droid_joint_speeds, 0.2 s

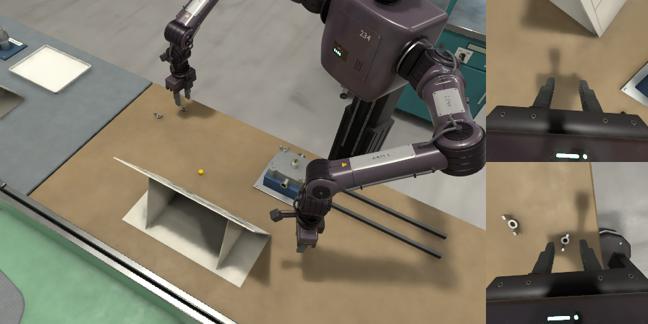R joints 98 60 -125 83 -62 7 7, 487 -415 52, 0 0 -100, -96 -29 0, 40. L joints 104 48 -127 92 -64 9 -84, 505 297 92, -1 0 -100, -60 -80 0, 40. Torso joints 856. Base. Camera 971 598 1088, -38 -49 -78, -82 56 5

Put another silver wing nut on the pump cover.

[-0.18, -0.11, 0.01, -0.10, 0.14, -0.01, 0.03, 0.63, 0.00, 0.00, 0.00, 0.00, 0.00, 0.00, 0.00, 0.63, 0.000, 0.000, 0.000, 0.00]
